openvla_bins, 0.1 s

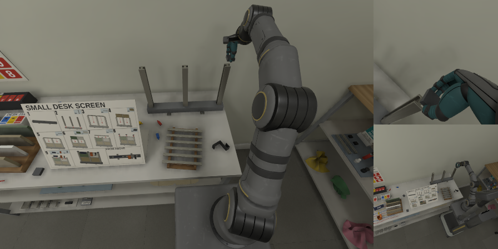R 184 -287 669, 0 55 84, -5 -84 54, 27, tips 13 18 104, 18 57 106, 3 58 105. Base. Camera 694, 0 -59 -81

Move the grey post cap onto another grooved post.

129 127 127 131 128 129 39 128 128 128 128 128 128 128 128 128 128 128 128
